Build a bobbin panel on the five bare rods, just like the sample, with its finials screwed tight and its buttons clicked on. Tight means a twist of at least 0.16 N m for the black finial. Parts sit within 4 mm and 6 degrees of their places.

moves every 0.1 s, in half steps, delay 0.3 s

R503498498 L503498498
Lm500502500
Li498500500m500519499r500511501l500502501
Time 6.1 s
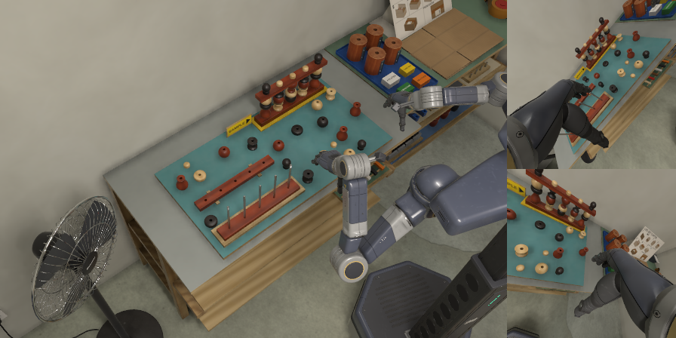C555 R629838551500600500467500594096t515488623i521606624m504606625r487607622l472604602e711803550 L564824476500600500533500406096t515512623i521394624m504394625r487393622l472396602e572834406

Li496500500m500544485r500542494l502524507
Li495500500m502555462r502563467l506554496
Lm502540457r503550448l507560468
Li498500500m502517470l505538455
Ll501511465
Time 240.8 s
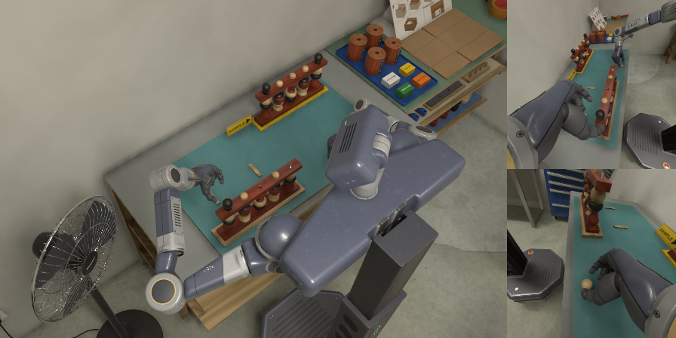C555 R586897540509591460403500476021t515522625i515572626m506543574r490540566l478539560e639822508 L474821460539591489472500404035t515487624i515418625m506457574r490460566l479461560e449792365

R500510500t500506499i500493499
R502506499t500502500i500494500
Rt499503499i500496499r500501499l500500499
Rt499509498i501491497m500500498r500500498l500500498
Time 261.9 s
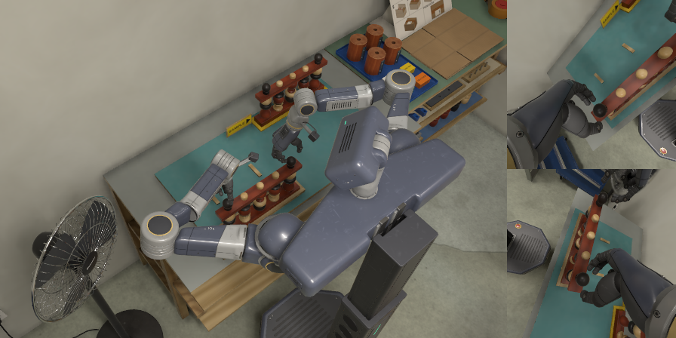C555 R534844511531594513413534465044t515518625i524576625m506576625r490540566l478539560e616783531 L480844468516594470545466417044t515483625i523424625m506424626r490460566l479461560e444771394

hold
hold
L502498499
hold
L502498499
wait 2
R502506496500460500500 L500508496500460500500
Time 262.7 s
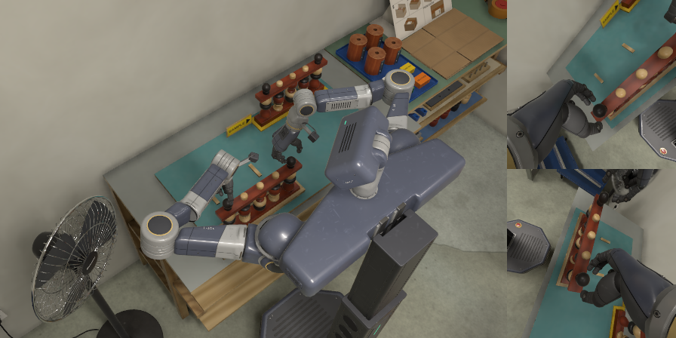C555 R534844511531594513413534465044t515518625i524576625m506576625r490540566l478539560e616782531 L480844468516594470545466417044t515483625i523424625m506424626r490460566l479461560e444771394

R506512494500418500500 L496518493499422498500e503504527
R506514494500404500500 L496522493499410498500e502504529
R504514495500404500500e466516503 L497520495500410500500e503508534
R507514496500404500500e468510502 L498516494500410500500e504512536
R510514496500404500500e467506504 L500516493500408500500e503516538
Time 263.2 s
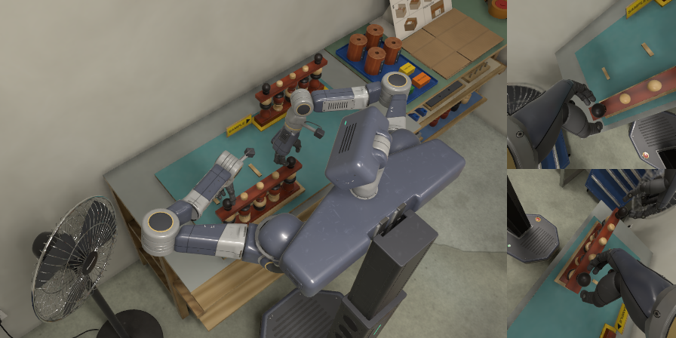C555 R535846511522594527440534428044t515518625i524576625m506576625r490540566l478539560e612786531 L480847468529594480577465447044t515483625i523424625m506424626r490460566l479461560e445771398

R508512497500404500500e468508502 L502516492498408501500e504520536
R507512500500402500500e463502502 L504512491498410501500e504522533
R507512500500404500500e465496501 L505510492500410500500e503524524
R506508501500404500500e472494501 L503506493500416500500t500494500i500503501m500505500e504522521
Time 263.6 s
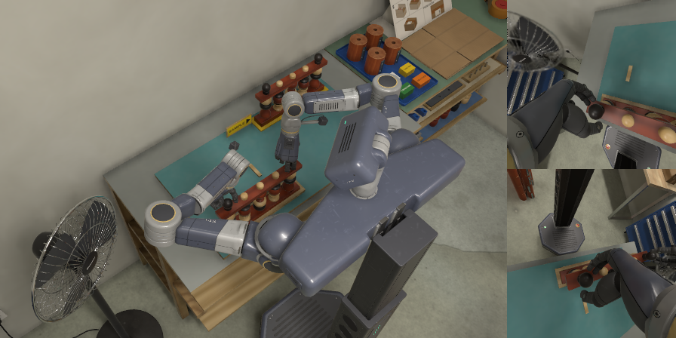C555 R535849511498594534504534406044t515518625i524576625m506576625r490540566l478539560e606788532 L479851468534594503593466509044t515483625i523424625m506424626r490460566l479461560e445775406

R507506503500404500500e474494500 L502504496500446500500i500504501m500506500
R507508503500404500500 L501502497500478500500t500493500i500505500m500506500
R505506504501404502500e484484501 L502500496500494500500t500494500i500507500m500506500
R504504502500410500500t500505500i500496500m500496500 Lt500499500i500507500m500506500
